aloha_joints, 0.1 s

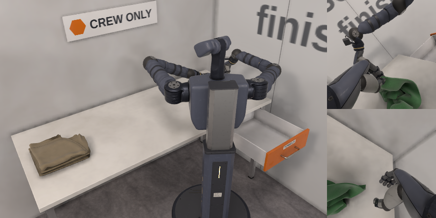R joints 85 37 -81 76 73 -63 22, 685 -190 953, -5 -1 -100, 95 32 -5, 46, tips 15 16 124, 21 78 125, 4 77 125, -13 79 122, -28 81 109. L joints 102 27 -120 101 29 2 66, 529 -72 946, 15 -44 -88, -28 84 -47, 0, tips 17 -49 121, 20 -58 125, 4 -54 125, -13 -51 122, -28 -53 109. Torso joints 649. Base. Camera -1318 263 1877, 86 2 -51, -1 -100 -4
[1.784, 0.478, -2.097, 1.766, 0.512, 0.031, 1.159, 0.00, 0.017, -0.049, 0.121, 0.020, -0.058, 0.125, 0.004, -0.054, 0.125, -0.013, -0.051, 0.122, -0.028, -0.053, 0.109, 1.483, 0.650, -1.410, 1.319, 1.271, -1.097, 0.377, 0.48, 0.015, 0.016, 0.124, 0.021, 0.078, 0.125, 0.004, 0.077, 0.125, -0.013, 0.079, 0.122, -0.028, 0.081, 0.109, 0.649, 0.000, 0.000, 0.000]

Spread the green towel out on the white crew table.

[1.696, 0.552, -1.969, 1.829, 0.481, -0.047, 1.121, 0.00, 0.021, -0.080, 0.100, 0.020, -0.032, 0.113, 0.005, -0.044, 0.119, -0.013, -0.051, 0.122, -0.028, -0.053, 0.109, 1.483, 0.650, -1.411, 1.319, 1.271, -1.097, 0.378, 0.48, 0.015, 0.016, 0.124, 0.021, 0.078, 0.125, 0.004, 0.077, 0.125, -0.013, 0.079, 0.122, -0.028, 0.081, 0.109, 0.649, 0.000, 0.000, 0.000]
